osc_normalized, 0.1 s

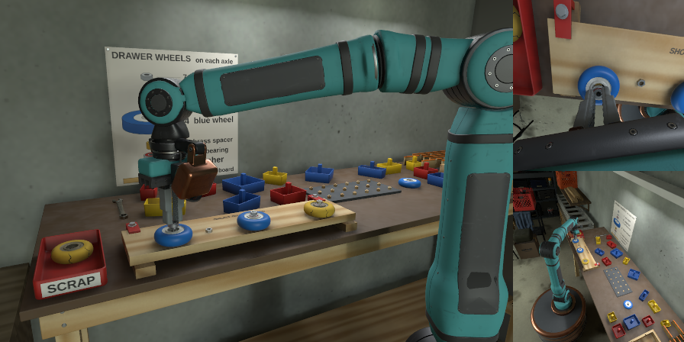R 436 415 92, 0 0 -100, 18 -98 0, 13. Base. Camera -185 670 345, 78 -58 -24, -59 -80 1

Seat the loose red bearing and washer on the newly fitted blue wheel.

[0.000, 0.000, -0.020, 0.000, 0.000, 0.000, 0.77, 0.000, 0.000, 0.000]
